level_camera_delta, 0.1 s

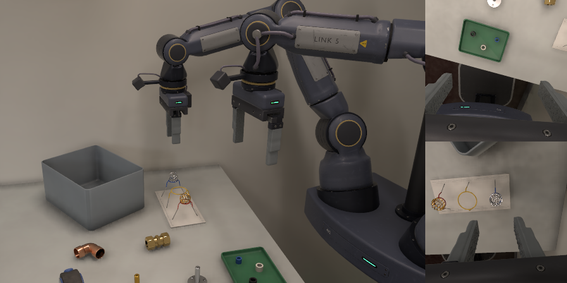R -89 429 1102, 1 100 0, -33 0 94, 44. L 91 337 817, 0 100 0, -47 0 88, 110. Camera 610, 1 37 93, 100 -3 0

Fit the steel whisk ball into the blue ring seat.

done
